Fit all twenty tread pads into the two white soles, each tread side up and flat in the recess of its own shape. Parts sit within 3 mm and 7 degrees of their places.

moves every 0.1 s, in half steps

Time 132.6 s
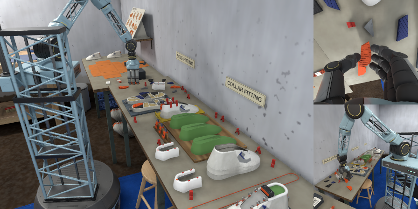C526 R453662697501600500502500400029t500473676i530521677m500526678r470523678e390496690

R508486374499492501500
R510488375499494501500
R510488375499494501500
R510490375500494500500
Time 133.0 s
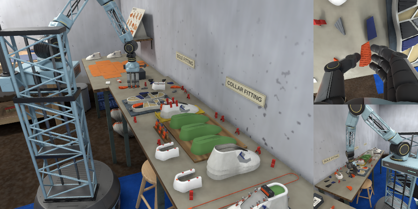C526 R455659670500600500507500400029t500473676i530521677m500526678r470523678e401488675

R508494374500494500500
R510496372499494501500
R510500378497494500500
R507504387499494499500
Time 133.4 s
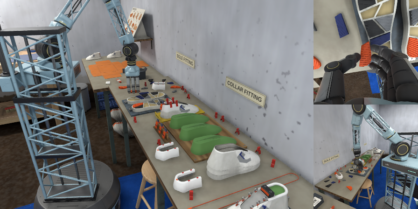C526 R457658644500600500511500401029t500473676i530521677m500526678r470523678e412483658

R507508405500494500500
R503510432
R504510463
R501508487
